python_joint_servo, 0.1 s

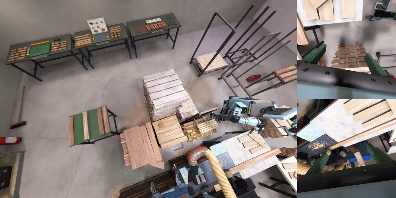R joints 156 50 -82 126 90 -96 75, 466 -199 346, 62 0 -79, -1 100 -1, 110. L joints 134 65 -74 115 -73 111 -35, 428 328 246, 0 -1 -100, -100 -1 0, 110. Torso joints 319. Base. Camera 583 -1757 1889, -39 -1 -92, -1 100 0
right.servo_j([2.720, 0.872, -1.428, 2.205, 1.568, -1.668, 1.308])
right.gripper.move(0.110)
left.servo_j([2.344, 1.135, -1.288, 2.011, -1.273, 1.946, -0.617])
left.gripper.move(0.110)
torso.move(0.319)
base.move(0.000, 0.000, 0.000)

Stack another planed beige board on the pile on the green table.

right.servo_j([2.723, 0.873, -1.426, 2.209, 1.571, -1.670, 1.312])
left.servo_j([2.346, 1.139, -1.286, 2.018, -1.271, 1.945, -0.614])
base.move(0.035, -0.009, -0.031)
